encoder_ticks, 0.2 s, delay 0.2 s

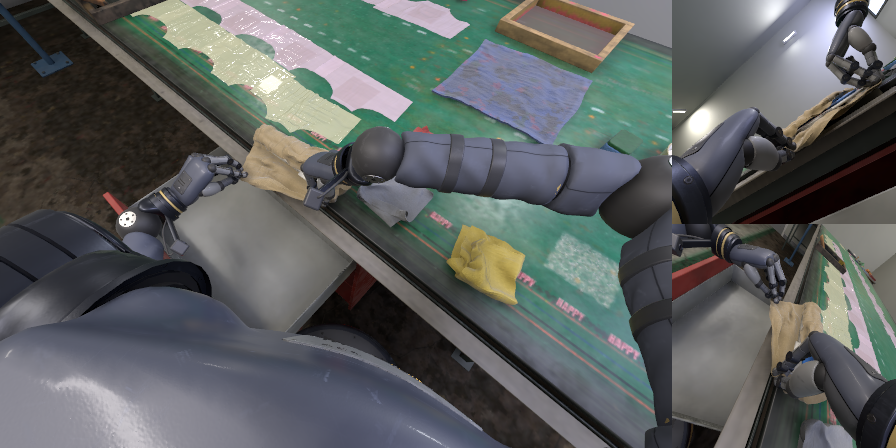R joints 80 6 -96 104 57 -54 42, 388 173 871, -5 2 -100, 41 91 0, 0, tips 14 36 125, 23 45 124, 7 49 126, -10 40 59, -21 40 53. L joints -22 6 46 110 -70 63 97, 392 375 854, 77 -33 -54, -50 21 -84, 0, tips 15 -39 125, 25 -47 125, 5 -48 126, -10 -43 56, -22 -41 51. Torso joints 655. Base. Head 22 62. Camera 110 24 1347, 43 18 -88, 38 -93 0
2956,2117,950,3228,2694,1438,2527,0,14,36,125,23,45,124,7,49,126,-10,40,59,-21,40,53,1800,2115,2567,3302,1255,2760,3151,0,15,-39,125,25,-47,125,5,-48,126,-10,-43,56,-22,-41,51,655,0,0,2048,2300,2754

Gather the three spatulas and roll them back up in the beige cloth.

2963,2120,955,3228,2706,1436,2521,0,17,60,116,20,37,120,5,37,119,-11,42,57,-21,41,51,1890,2047,2652,3329,1132,2874,3231,0,17,-63,115,20,-37,120,5,-37,119,-10,-43,56,-21,-41,51,656,0,0,2048,2300,2754
